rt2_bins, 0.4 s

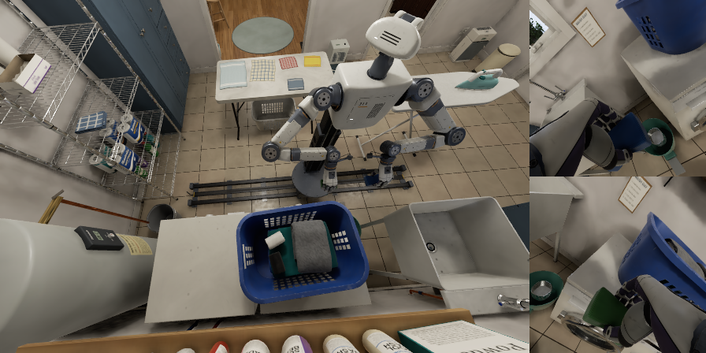R 366 -141 1003, 0 0 -100, 100 1 0, 42, tips 16 14 125, 21 71 126, 4 71 126, -12 67 122, -28 67 110. L 366 137 1002, 0 0 -100, -100 0 0, 40, tips 16 -14 125, 21 -69 126, 4 -68 126, -13 -64 122, -28 -64 109. Base. Camera 715 -517 2010, -40 0 -92, 8 100 -4

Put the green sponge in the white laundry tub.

0 128 128 128 128 128 128 183 128 128 128 128 128 128 128 128 128 128 128 128 128 128 128 128 128 128 128 128 128 189 128 128 128 128 128 128 128 128 128 128 128 128 128 128 128 129 220 128
